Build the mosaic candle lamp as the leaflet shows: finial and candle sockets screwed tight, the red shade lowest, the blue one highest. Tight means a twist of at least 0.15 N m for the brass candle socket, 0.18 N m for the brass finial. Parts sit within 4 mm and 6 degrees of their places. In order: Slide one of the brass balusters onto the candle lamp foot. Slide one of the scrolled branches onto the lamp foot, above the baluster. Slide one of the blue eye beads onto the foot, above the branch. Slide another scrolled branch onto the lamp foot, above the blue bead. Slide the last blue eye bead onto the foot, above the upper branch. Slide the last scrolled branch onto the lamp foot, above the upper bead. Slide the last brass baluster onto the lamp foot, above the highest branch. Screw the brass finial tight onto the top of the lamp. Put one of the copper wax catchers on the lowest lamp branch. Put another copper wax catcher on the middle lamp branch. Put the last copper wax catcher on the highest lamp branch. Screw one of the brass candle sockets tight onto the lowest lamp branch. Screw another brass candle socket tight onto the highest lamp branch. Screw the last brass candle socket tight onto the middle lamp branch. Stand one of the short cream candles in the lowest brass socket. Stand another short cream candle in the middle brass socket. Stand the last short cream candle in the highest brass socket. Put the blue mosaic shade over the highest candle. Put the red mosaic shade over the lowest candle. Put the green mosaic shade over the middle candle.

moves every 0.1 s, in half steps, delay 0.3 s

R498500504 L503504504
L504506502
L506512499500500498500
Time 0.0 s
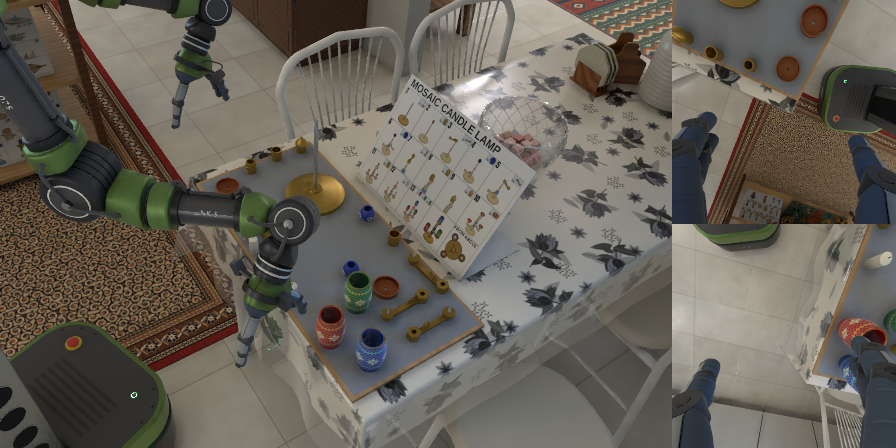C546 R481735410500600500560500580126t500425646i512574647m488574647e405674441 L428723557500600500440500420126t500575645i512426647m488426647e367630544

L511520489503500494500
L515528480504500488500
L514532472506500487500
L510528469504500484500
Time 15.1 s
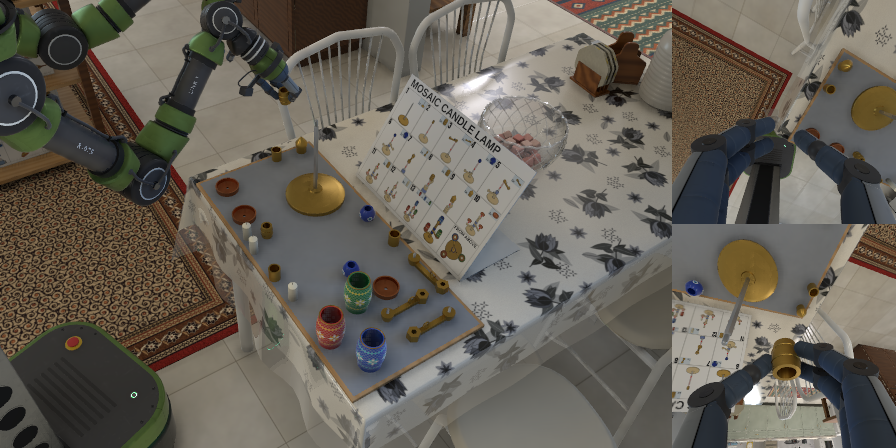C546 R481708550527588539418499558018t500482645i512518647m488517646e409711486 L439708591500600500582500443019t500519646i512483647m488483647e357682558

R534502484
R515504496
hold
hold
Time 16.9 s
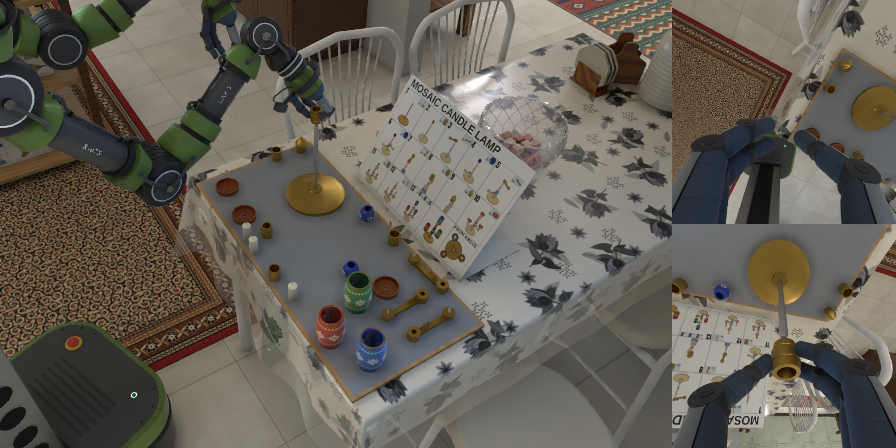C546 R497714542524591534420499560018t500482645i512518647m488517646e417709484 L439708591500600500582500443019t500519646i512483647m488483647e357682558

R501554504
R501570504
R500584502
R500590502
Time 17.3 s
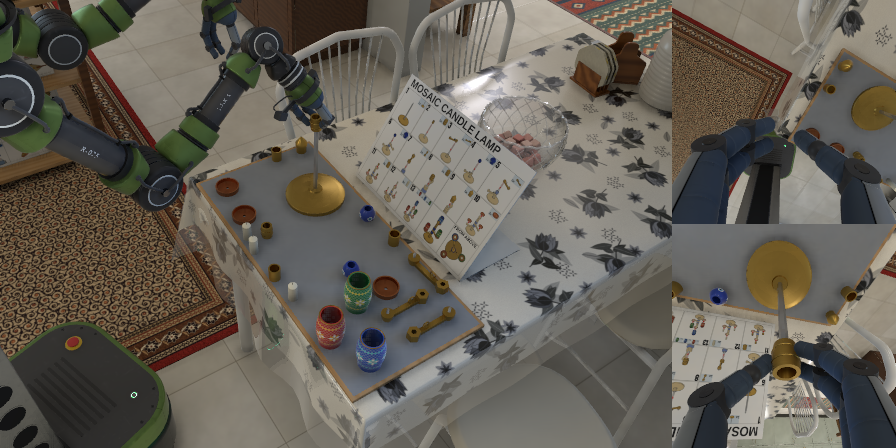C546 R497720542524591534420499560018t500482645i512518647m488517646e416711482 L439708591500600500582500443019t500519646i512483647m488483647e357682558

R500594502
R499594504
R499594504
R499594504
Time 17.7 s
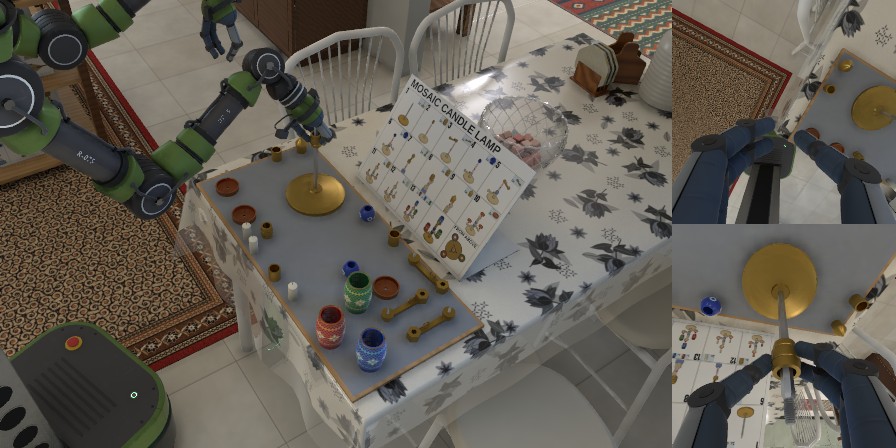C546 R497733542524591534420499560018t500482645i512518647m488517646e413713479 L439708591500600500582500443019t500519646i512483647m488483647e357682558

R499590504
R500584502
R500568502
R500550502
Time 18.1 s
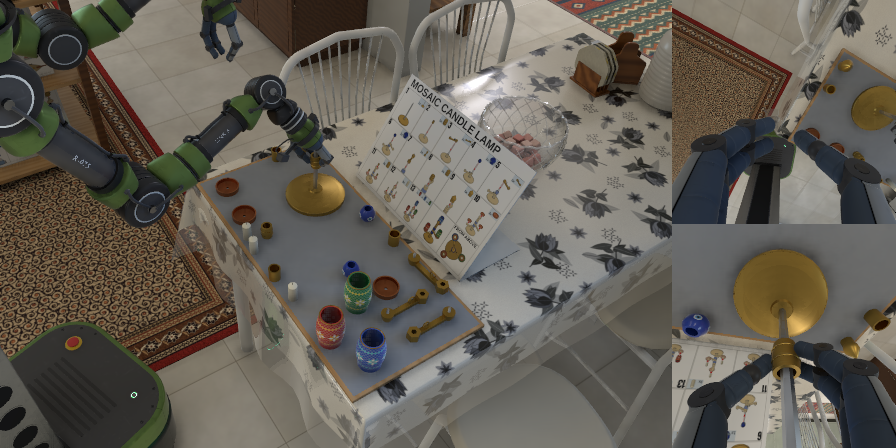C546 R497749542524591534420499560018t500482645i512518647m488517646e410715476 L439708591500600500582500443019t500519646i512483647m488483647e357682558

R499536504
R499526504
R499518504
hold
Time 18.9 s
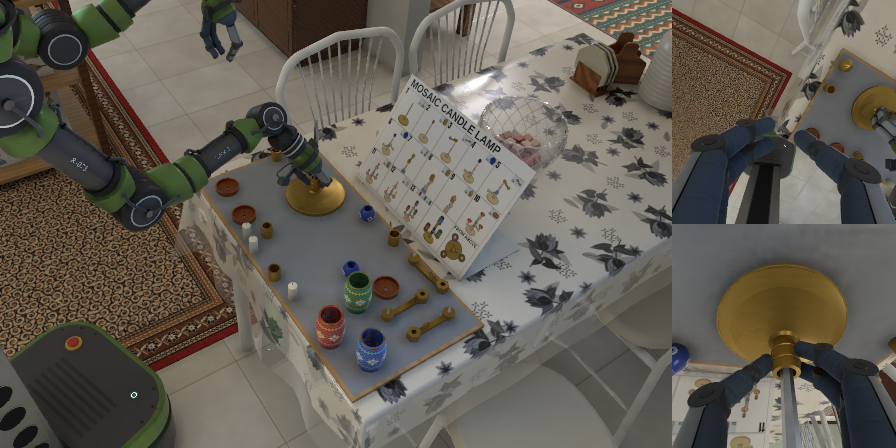C546 R497765542524591534420499560018t500482645i512518647m488517646e409716475 L439708591500600500582500443019t500519646i512483647m488483647e357682558

Rt500498500i500502500m500502500 L508530485502548500500
R500502502t500498500i500503500m500503500 L510538483504560501500
R497486496t500496500i500504500m500504500 L514542482506570499500
R491470489t500493500i500507500m500507500 L516544482509576495500
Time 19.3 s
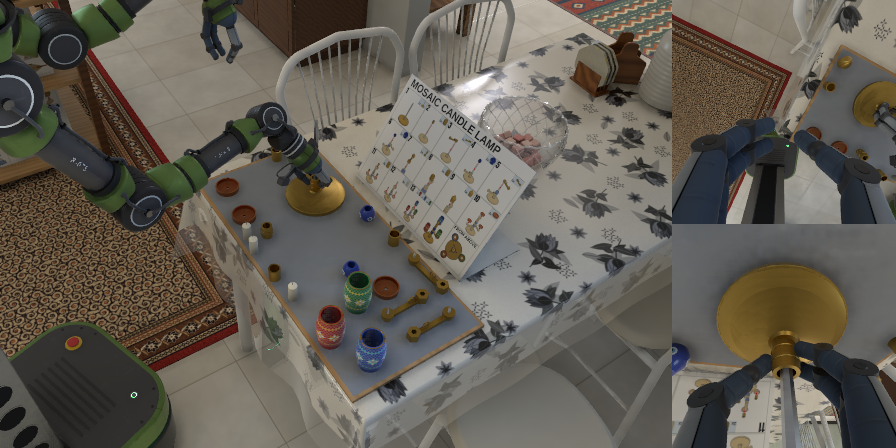C546 R497765542524591534420499560019t500482645i512518647m488517646e409716475 L439709590500600500578500437019t500519646i512483647m488483647e357682558

R484456480498500500500t500493500m500507500 L521544480513578490500
R478454469496502501500i500504500m500504500 L523544479518576484500
R468452451493504505500t500498500m500502500 L527540481525574479500
R456456432491504507500 L528540485529570476500
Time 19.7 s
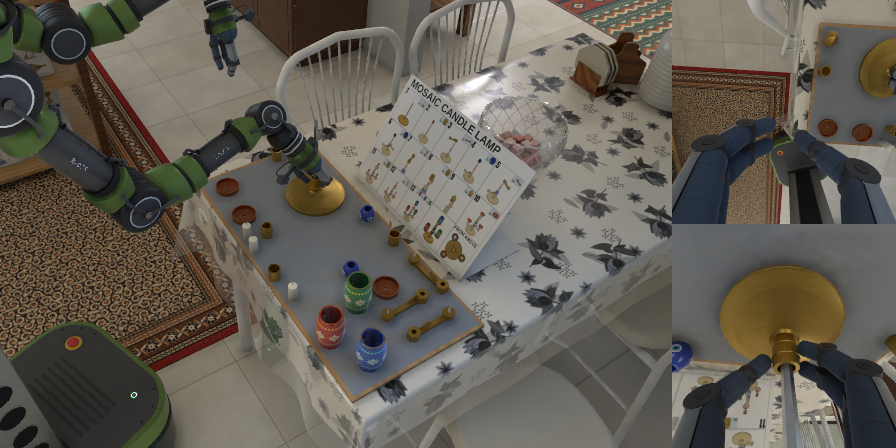C546 R496762541524591534420499560028t500477646i512523647m488522647e408717474 L442716587502600504547503412019t500519646i512483647m488483647e361678557

R448458417489506509500 L528536485534568474500
R444462406486508512500 L526532487537566477500
R449460399484508514500 L522528487539566479500
R459458394482508514500 L520524486541568483500
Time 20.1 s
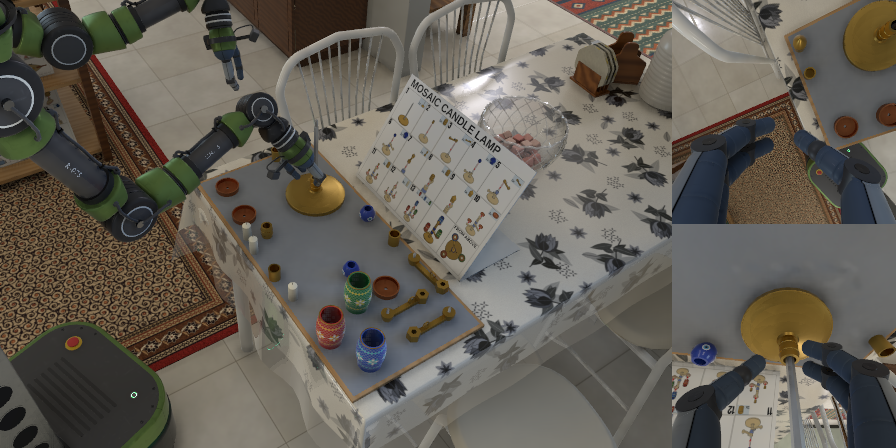C546 R491754533523592531421499562036t500473646i512526647m488526647e404720469 L447722583517597514504514401019t500519646i512483647m488483647e362680553

R484454393482508514500 L518524488540568487500
R511450397482510514500 L518522486539570493500
R543450405482510516500 L514524486538570499500
R567450416482510516500 L514524482535572507500
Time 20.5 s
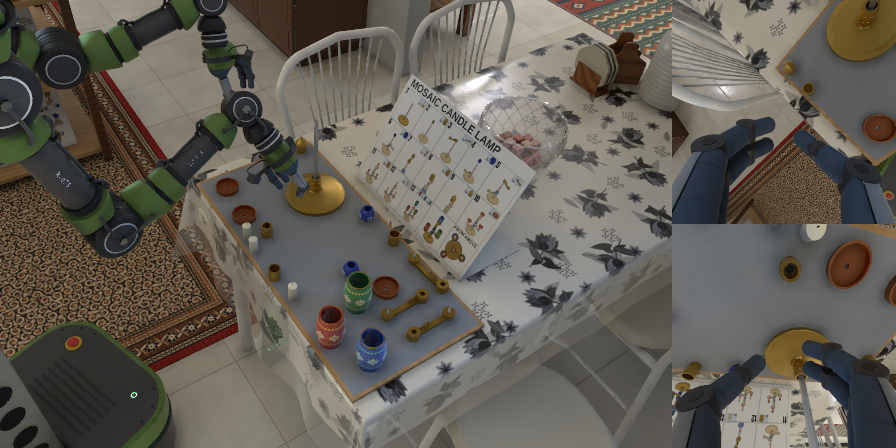C546 R482746514518596522424499565036t500473646i512526647m488526647e399723462 L451727581538589525468538413019t500519646i512483647m488483647e359688547

R588450429484508516500 L510528481532572514500
R597454436484508514500 L507530481530572520500
R596456444486508512500 L503532478527572526500
R587460451489506509500 L499532478522572529500
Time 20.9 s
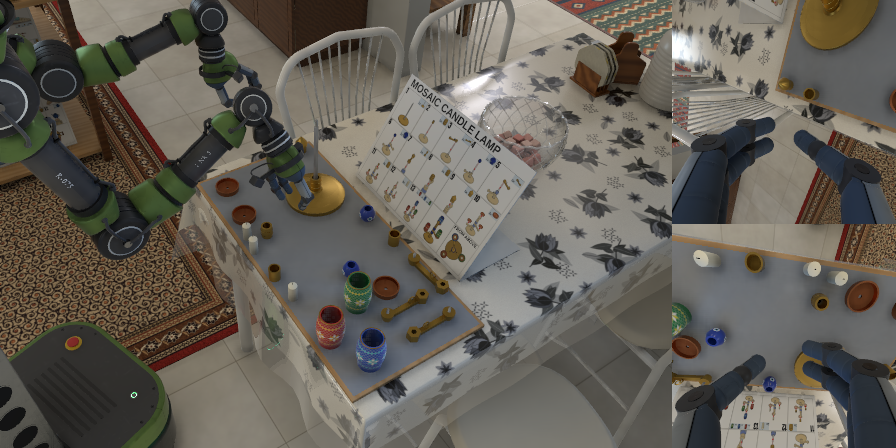C546 R487737496510599512428499569036t500473646i512526647m488526647e405721462 L454730577551582525438556445019t500519646i512483647m488483647e358692542

R570468461491504507500 L495532475518570535500
R552478472494504503500 L491532475513568538500
R530488486 L485530472511568542500
L481528473509568543500
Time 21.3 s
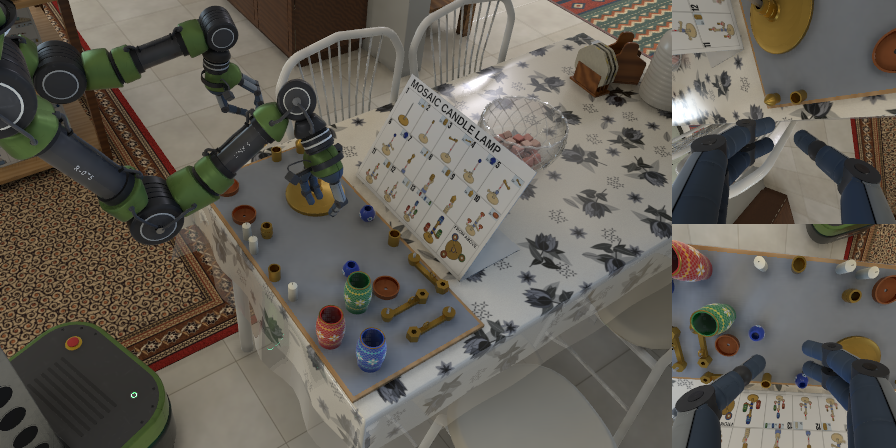C546 R504729485502600503431499573036t500473646i512526647m488526647e422714466 L455735573549586517415551489019t500519646i512483647m488483647e362689538

L480526471507568541500
L480526471505570539500
L483528472504572535500e529468465
L487530474502574529500e525482465
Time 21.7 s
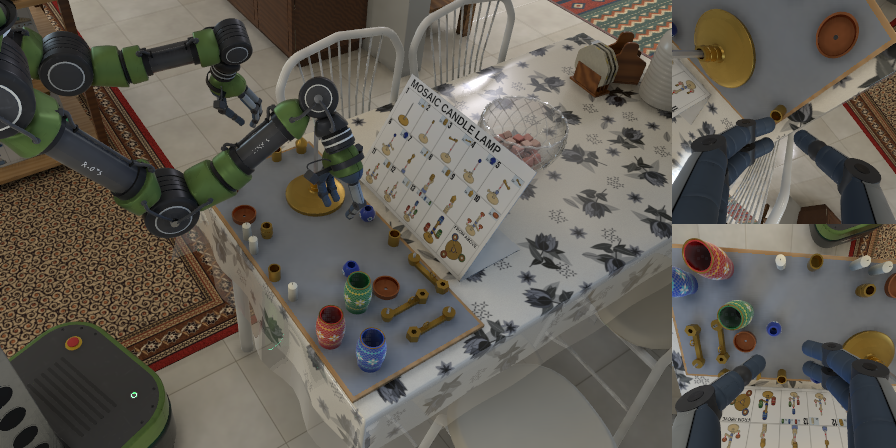C546 R511725481500600501433500574036t500473646i512526647m488526647e428710466 L453741568531595506409528530019t500519646i512483647m488483647e368682536

L495532475501576522500
L501534476502578516500
L507536477501580510500
L509538477501582506500
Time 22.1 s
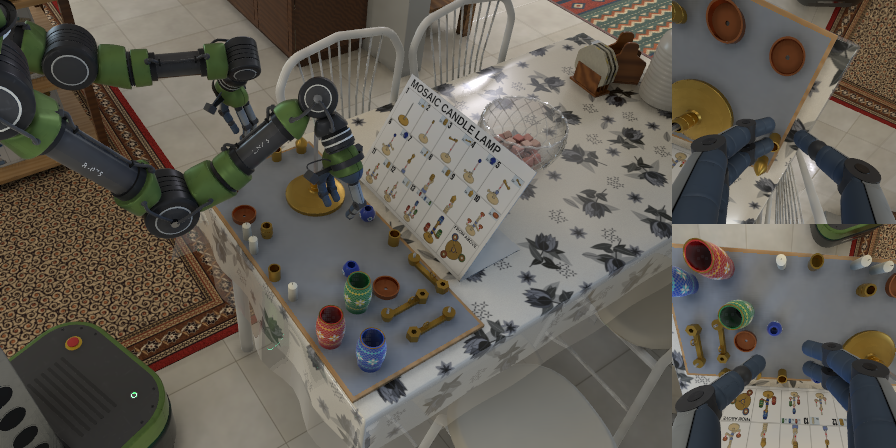C546 R511726481501600501433500574036t500473646i512526647m488526647e428711466 L450745562511599499427509567019t500519646i512483647m488483647e373677533

L511538479502580502500
L509538479502580500500
L509536479502580500500
L507536479504580499500
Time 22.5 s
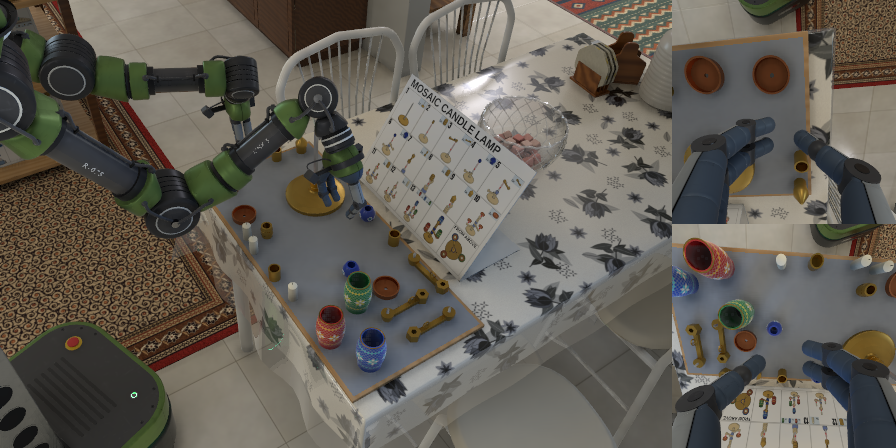C546 R511725481501600500433500574036t500473646i512526647m488526647e428711467 L451751557501600497467503594019t500519646i512483647m488483647e371681528

L507536479504576499500
L507536479502570498500
L507530481500556498500
L506524485500542498500
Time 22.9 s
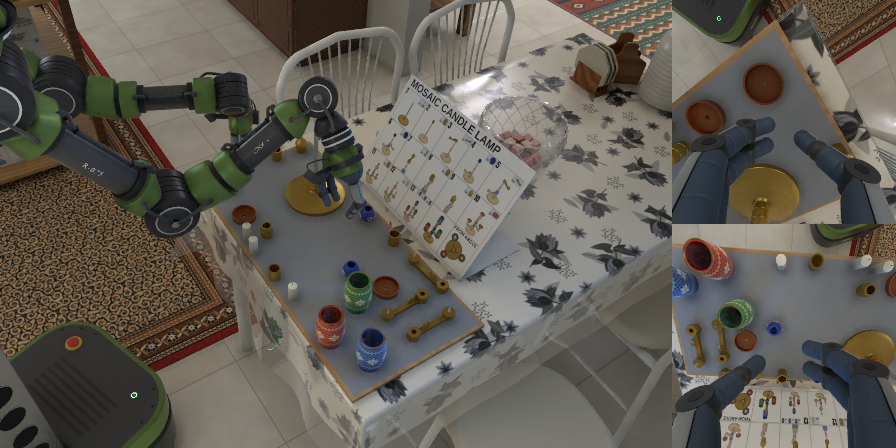C546 R511725481501600500433500574036t500473646i512526647m488526647e428711467 L452757553499600498516502599019t500519646i512483647m488483647e365691525

L503516492500524498500
hold
hold
hold
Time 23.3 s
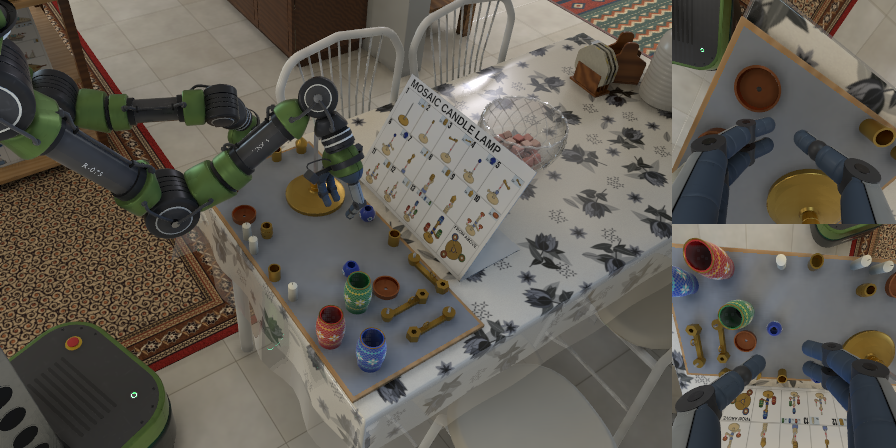C546 R511725481501600500433500574036t500473646i512526647m488526647e428711467 L454762549499600500551500586019t500519646i512483647m488483647e359697523

hold
L498504502
L496504501
L494504499
R498500502 L496502499
hold
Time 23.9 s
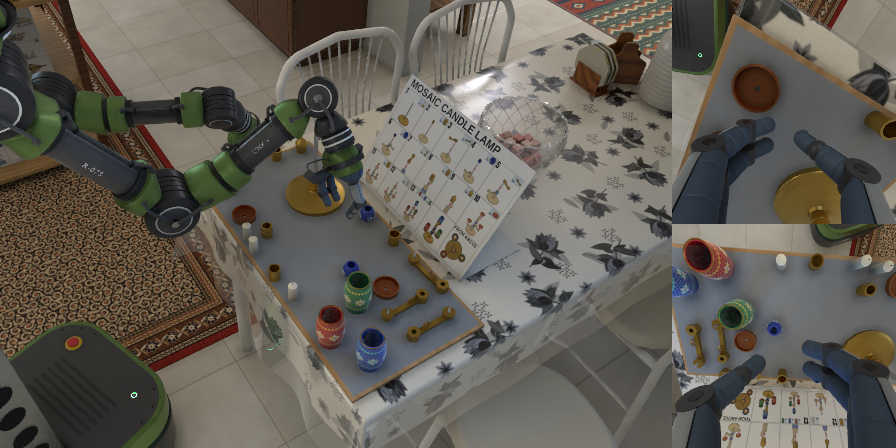C546 R511725481501600500433500574036t500473646i512526647m488526647e428711467 L454763549500600500555500584019t500519646i512483647m488483647e359698523

hold
hold
R501502504
L498502504
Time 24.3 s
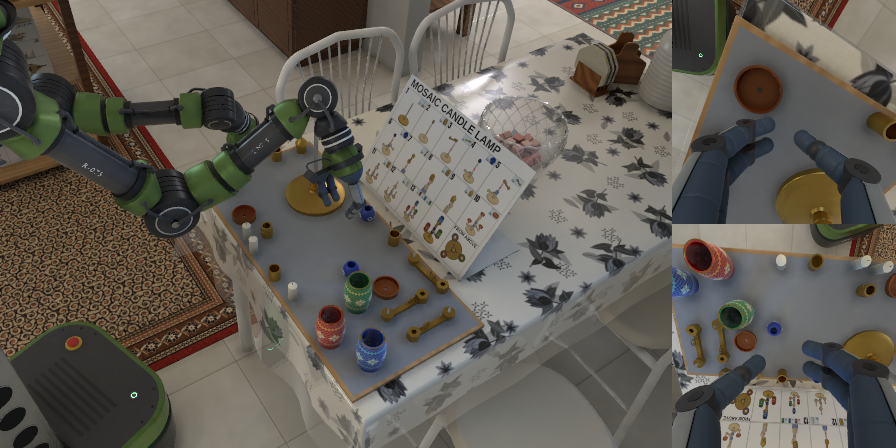C546 R511725481501600501433500574036t500473646i512526647m488526647e428711466 L453763548500600500554500584019t500519646i512483647m488483647e358699523

hold
L493504505 B501499499
L493504505 B501498499
L491504507 B502497498
L489502507 B502497498
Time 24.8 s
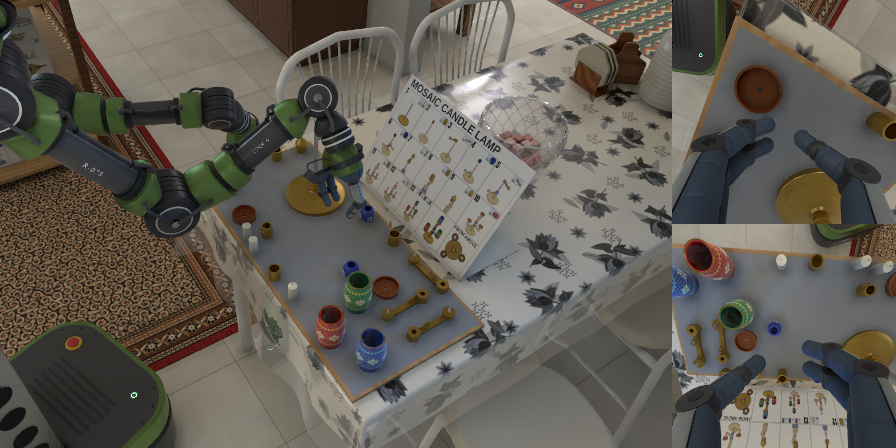C546 R511725481501600500433500574036t500473646i512526647m488526647e428711467 L453763548500600500554500584019t500519646i512483647m488483647e358699523

L485502508500498500500 B503496497
L481504510 B503496497
L478504511 B503495497
L478504511498498500500 B504495496
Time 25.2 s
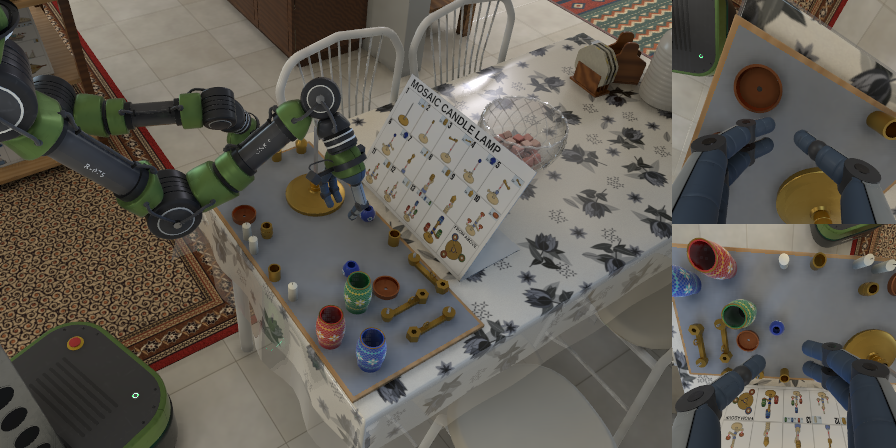C546 R512725480501600501433500574036t500473646i512526647m488526647e430710466 L454763548500600500555500584019t500519646i512483647m488483647e358700523

L476502513 B505494495
L474502515500498500500 B505493495
L472504517500498502500 B505492495
L468504516500496502500 B505492495
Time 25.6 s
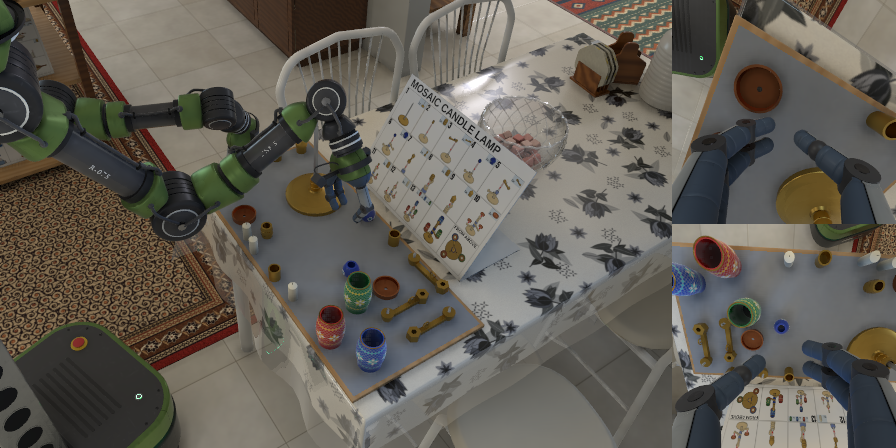C546 R515725478501600500434500575036t500473646i512526647m488526647e432711465 L454763548500600500555500584019t500519646i512483647m488483647e358703522

L468502516 B505492494
L463504517500496500500 B506492494
L461502517 B507491494
L459504521500496500500 B507490493
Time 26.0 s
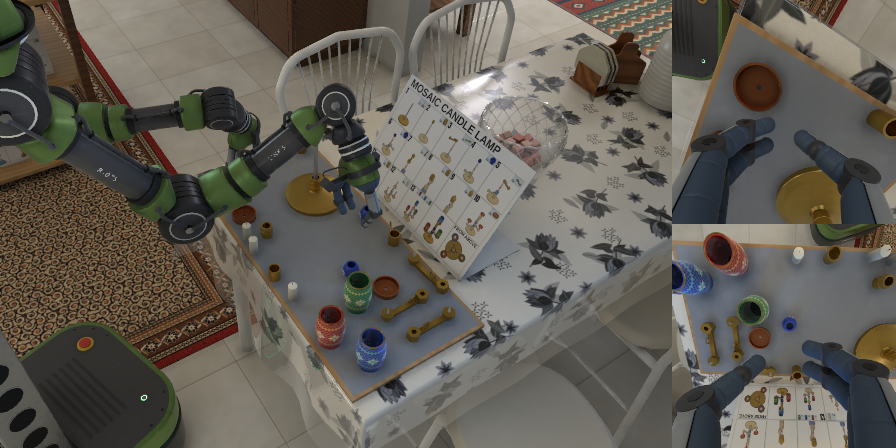C546 R519725475501600500435500576036t500473646i512526647m488526647e436710463 L454763548500600500555500584019t500519646i512483647m488483647e358707522

L459504521 B507489492
L459504521500496500500 B507489492
L455504520 B508489492
L453504522500496500500 B508489492
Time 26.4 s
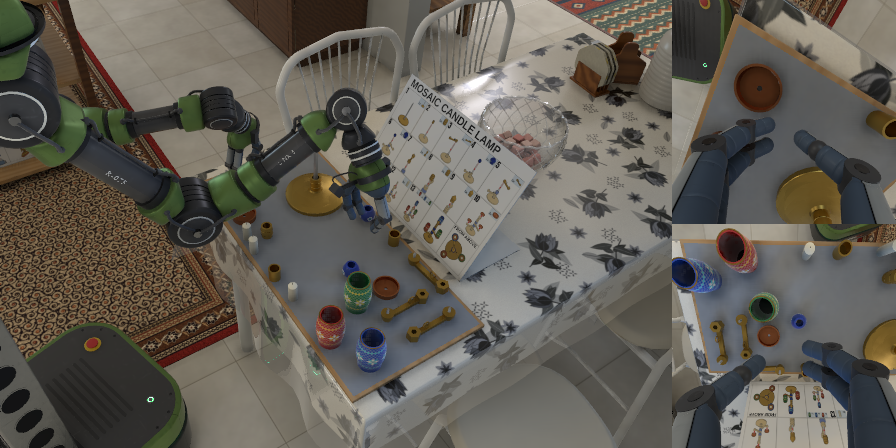C546 R524725471501600500436500577036t500473646i512526647m488526647e441710461 L454763548500600500555500584019t500519646i512483647m488483647e358711522

L453504524498496502500 B508488492
L451504524498496502500 B508488492
L451502522500496502500 B509487491
L449504524500494500500 B509487491
